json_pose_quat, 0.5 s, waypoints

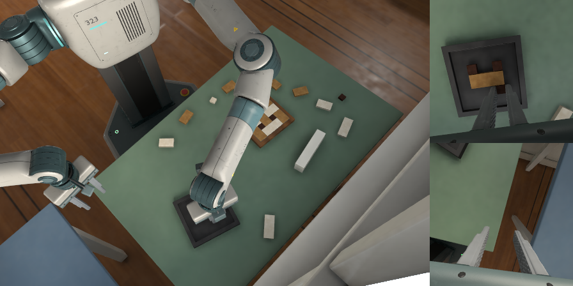R 464 -318 109, 0 0 -100, 32 -95 0, 51. L 690 -43 25, 0 0 -100, 9 100 0, 18. Base. Camera 951 -110 1096, -40 16 -90, 54 84 -8
{"right": {"position": [0.464, -0.318, 0.109], "rotation": [0.000, 0.987, 0.160, 0.002], "gripper": 0.051}, "left": {"position": [0.690, -0.043, 0.025], "rotation": [0.002, 0.047, 0.999, 0.001], "gripper": 0.018}, "base": [0.000, 0.000, 0.000]}

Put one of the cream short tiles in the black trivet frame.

{"left": {"position": [0.689, -0.042, 0.035], "gripper": 0.045}}
